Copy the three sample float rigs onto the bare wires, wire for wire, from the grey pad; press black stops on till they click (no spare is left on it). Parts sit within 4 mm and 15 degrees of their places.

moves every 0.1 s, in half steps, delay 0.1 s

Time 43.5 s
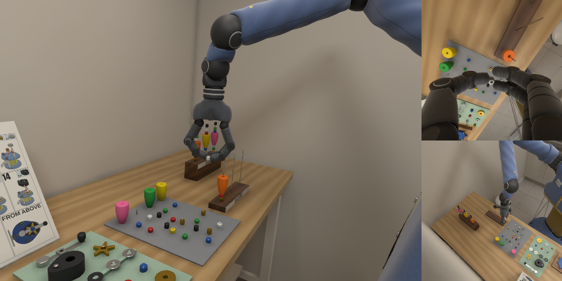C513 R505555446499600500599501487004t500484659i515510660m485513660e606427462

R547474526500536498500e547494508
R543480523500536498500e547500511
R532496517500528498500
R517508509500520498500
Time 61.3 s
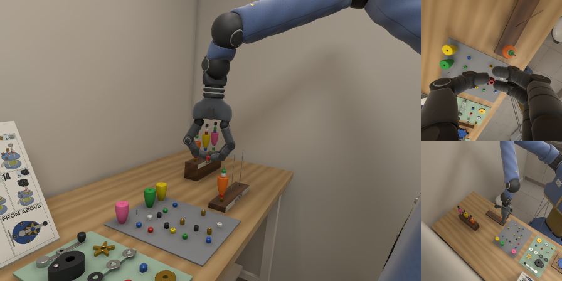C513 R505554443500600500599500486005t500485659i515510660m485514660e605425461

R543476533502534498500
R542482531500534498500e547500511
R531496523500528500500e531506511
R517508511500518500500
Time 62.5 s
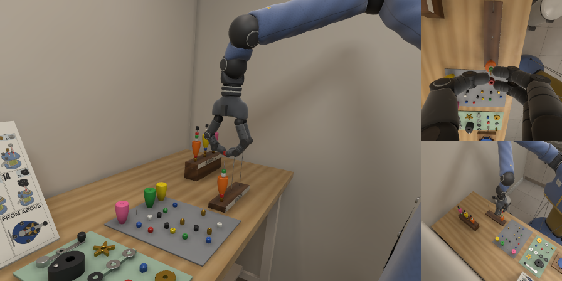C513 R517555453500600500588500452005t500485659i515510660m485514660e618428466

R501520496
R499520496
R499524496
R498526498t500501499e491514507
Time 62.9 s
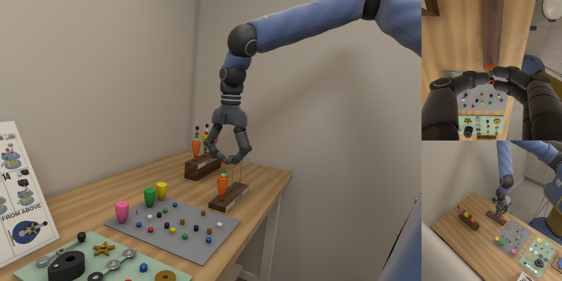C513 R517560453500600500588500452005t500485659i515510660m485514660e616432468

R500516498
R501504496
hold
hold
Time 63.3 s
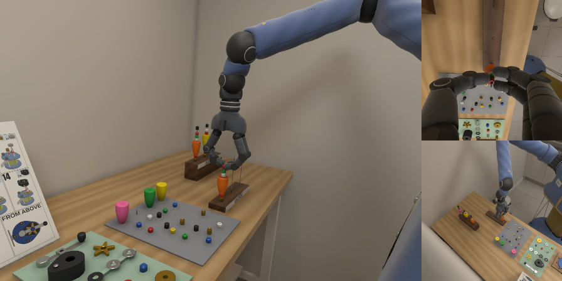C513 R517564453500600500588500452005t500485658i515510660m485514660e615433469

hold
Rm500499500
Rt500499500i500501500m500501500
Rt500498500i500503500m500503500
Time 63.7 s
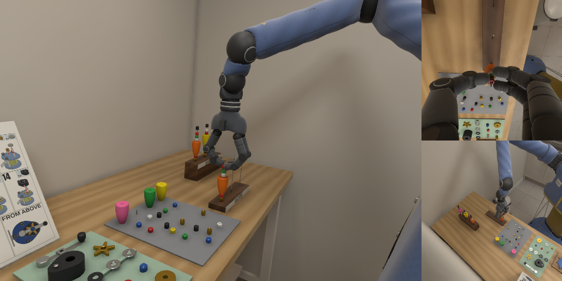C513 R517564453500600500588500452005t500485658i515510660m485514660e615433469

Rt500496500i500504500m500504500
Rt500496500i500504500
Rt500498500i500505500
hold
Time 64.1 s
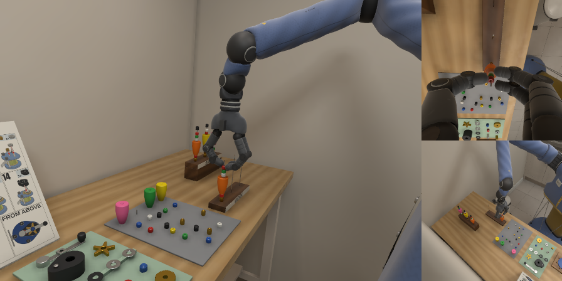C513 R517564453500600500588500452012t500481658i515514660m485518660e615433469

R500494498
R500478498
R497460495
R490448486
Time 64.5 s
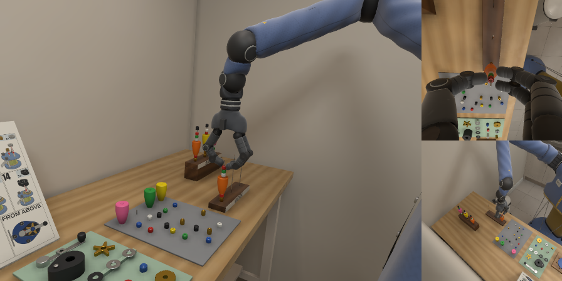C513 R517563453500600500588500452015t500480658i515517660m485518661e616432468

R480448475500498500500
R459474451500490500500
R438506431500482500500e428498481
R431530424500476500500e410508478
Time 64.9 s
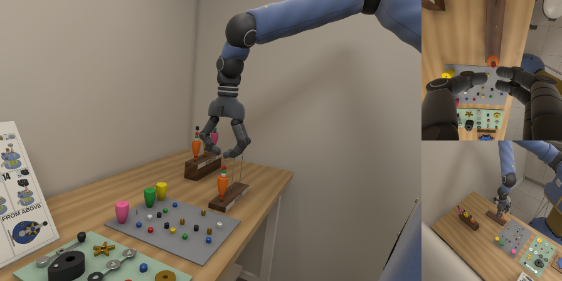C513 R512554448500600500589500455015t500480658i515517660m485518661e613428465

R435540425500472500500
R441552428500468500500
R446560435500468502500
R452572444500470502500
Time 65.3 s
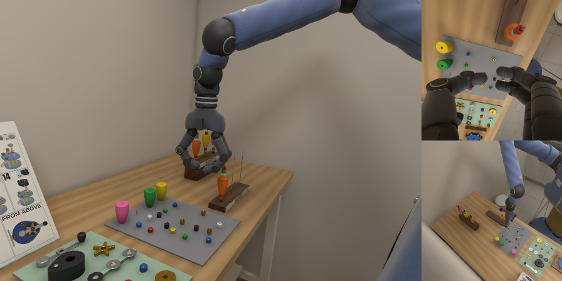C513 R498563432501600500597499475015t500480658i515517660m485518661e593430460

R461580453500470502500e429544491
R473582463500470502500
R483576477500470502500
R494558489500476502500
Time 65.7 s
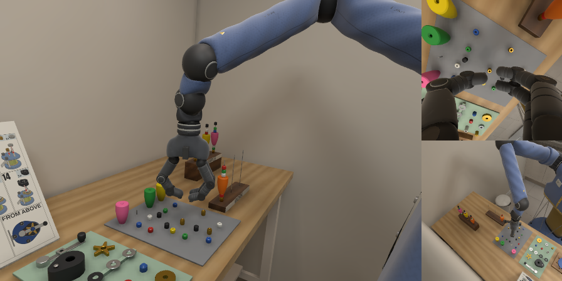C513 R489580422501600500600499498015t500480658i515517660m485518661e577439457

R499538496500482502500
R500516498
hold
hold
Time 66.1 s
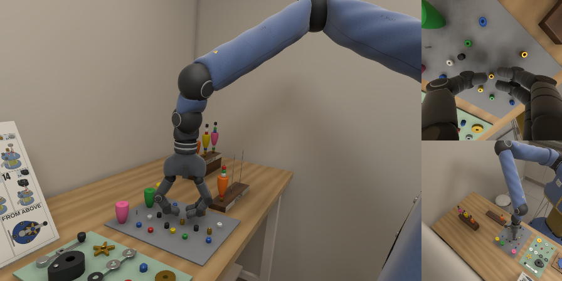C513 R488589421500600500599500512015t500480658i515517660m485518661e572445458

hold
R500508500
R500518500
R498522498
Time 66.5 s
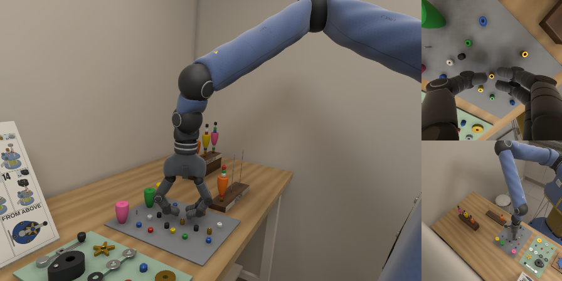C513 R488590421500600500599500511015t500480658i515517660m485518661e572445458

R498520498
R500516498
R501510496
Re494502497
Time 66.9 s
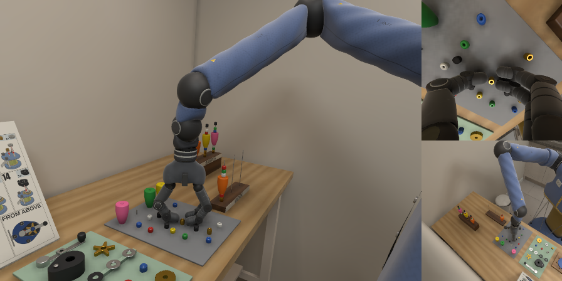C513 R488595422500600500599500511015t500480658i515517660m485518661e571449459

hold
hold
hold
hold
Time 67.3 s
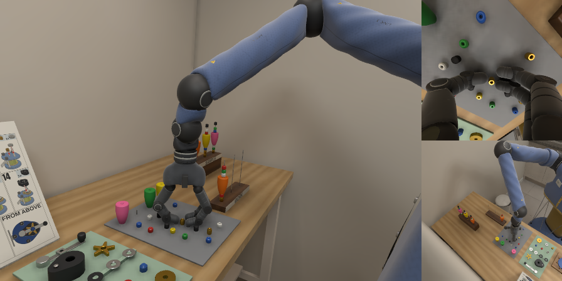C513 R488595421500600500599500511014t500480658i515517660m485518660e570448458

hold
Rt500506500i500495500m500495500
hold
Rt500505500i500495500m500495500
Rt500504500i500495500m500495500
